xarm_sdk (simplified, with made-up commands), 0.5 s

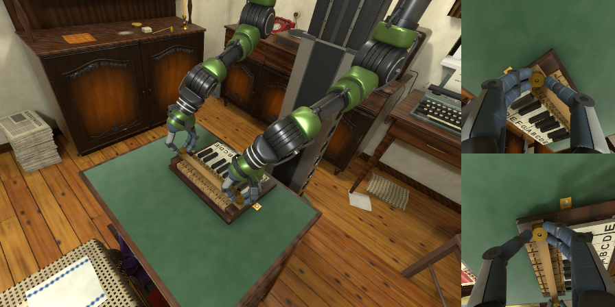R 502 -144 855, 0 0 -100, -99 12 0, 18, tips 0 -17 146, 12 16 148, -12 19 147. L 503 126 855, 1 0 -100, 76 -65 1, 18, tips 0 18 145, 12 -18 147, -12 -17 147. Base. Camera 869 364 1397, -58 -47 -66, -70 71 11
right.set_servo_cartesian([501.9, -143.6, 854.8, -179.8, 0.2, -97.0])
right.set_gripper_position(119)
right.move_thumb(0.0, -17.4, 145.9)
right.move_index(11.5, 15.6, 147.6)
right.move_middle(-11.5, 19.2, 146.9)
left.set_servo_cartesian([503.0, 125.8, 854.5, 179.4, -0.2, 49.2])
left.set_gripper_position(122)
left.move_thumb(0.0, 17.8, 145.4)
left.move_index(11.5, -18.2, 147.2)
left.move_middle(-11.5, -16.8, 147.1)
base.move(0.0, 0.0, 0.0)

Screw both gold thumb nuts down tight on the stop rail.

right.set_servo_cartesian([501.0, -146.2, 855.5, -179.3, -0.2, -157.2])
right.set_gripper_position(1)
right.move_thumb(0.0, -1.2, 138.0)
right.move_index(11.5, 0.9, 140.7)
right.move_middle(-11.5, 3.5, 141.3)
left.set_servo_cartesian([500.9, 124.1, 854.3, 179.3, -0.2, -11.2])
left.set_gripper_position(0)
left.move_thumb(0.0, 1.8, 138.2)
left.move_index(11.5, -3.2, 141.8)
left.move_middle(-11.5, -3.1, 141.8)
